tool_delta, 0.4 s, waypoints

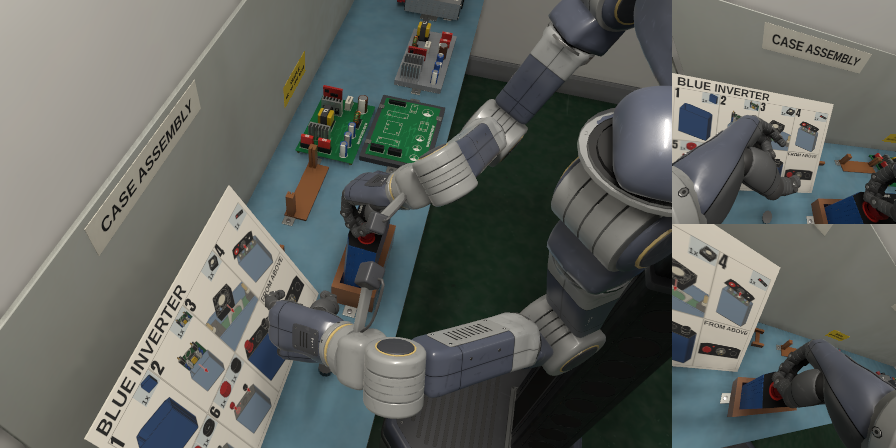R 59 749 575, -1 100 -1, -73 0 68, 0, tips 27 50 118, 22 56 124, 5 58 124, -10 43 56, -22 42 50. L -35 700 415, 2 65 76, 100 -1 -3, 32, tips 15 -14 124, 15 -79 126, 6 -44 74, -10 -40 66, -22 -39 60. Base. Camera 950, 2 79 62, 100 -2 0

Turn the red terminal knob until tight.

R498497491500500499500t490491504i501500500m500498499r500498507l500499504 L500501499500500500501t500500500i500500500m500501499r500500500l500500500 B500500500
